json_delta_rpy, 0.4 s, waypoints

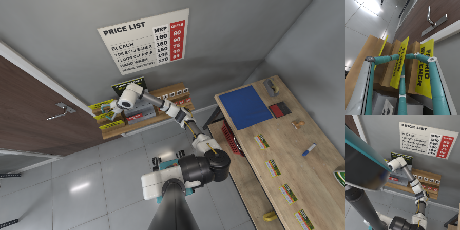R 512 339 113, 17 71 -69, 98 -7 17, 22, tips 0 -17 199, 15 8 200, -15 9 200. Base. Camera 64 -16 955, 36 -9 -93, -24 -97 0

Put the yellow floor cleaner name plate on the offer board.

{"arm": {"position": {"x": -0.1, "y": 0.2, "z": 0.2}, "grip": 0.06, "thumb": {"thumb_x": 0.0, "thumb_y": 5.0, "thumb_z": 0.0}, "index": {"index_x": -5.0, "index_y": -3.0, "index_z": 0.0}, "middle": {"middle_x": 5.0, "middle_y": -3.0, "middle_z": 0.0}}, "base": {"forward": 0.0, "left": -0.4, "turn_left": 0.0}}
